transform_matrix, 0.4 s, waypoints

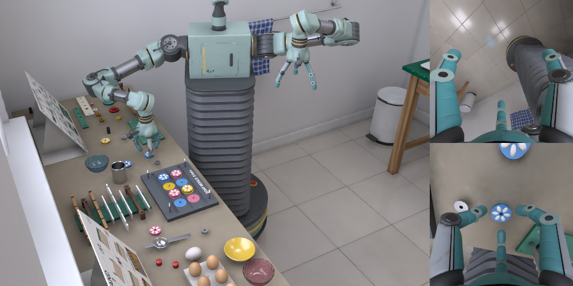R 347 -320 32, 0 0 -100, -97 -26 0, 58, tips 0 -37 147, 32 18 147, -32 18 147. L 359 289 354, 0 0 -100, 34 -94 0, 142, tips 0 82 147, 71 -41 147, -71 -41 147. Base. Camera 2019 -86 1200, -83 3 -56, 4 100 -1
right matrix: 0.257 -0.966 -0.003 0.347 -0.966 -0.257 -0.001 -0.320 0.000 0.003 -1.000 0.032; gripper: 0.058; thumb: 0.000 -0.037 0.147; index: 0.032 0.018 0.147; middle: -0.032 0.018 0.147
left matrix: 0.940 0.340 -0.003 0.359 0.340 -0.940 0.001 0.289 -0.002 -0.002 -1.000 0.354; gripper: 0.142; thumb: 0.000 0.082 0.147; index: 0.071 -0.041 0.147; middle: -0.071 -0.041 0.147
base: 0.000 0.000 0.000

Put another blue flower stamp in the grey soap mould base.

right matrix: 0.265 -0.964 0.004 0.349 -0.964 -0.265 0.005 -0.321 -0.004 -0.005 -1.000 0.019; gripper: 0.049; thumb: 0.000 -0.031 0.147; index: 0.028 0.016 0.147; middle: -0.028 0.015 0.147
left matrix: 0.940 0.340 -0.004 0.359 0.340 -0.940 0.001 0.289 -0.004 -0.002 -1.000 0.354
